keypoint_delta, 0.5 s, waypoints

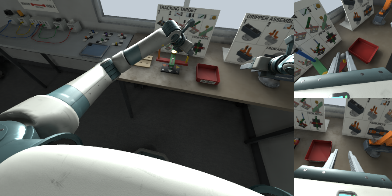R 536 410 450, 20 71 68, 96 0 -29, 44. L 266 428 614, 62 67 41, 55 0 -84, 23. Base. Camera 568, 0 84 54, 100 0 0

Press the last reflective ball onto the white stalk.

R500500500500501500500501500 L499500500510499486492500513 B499501500
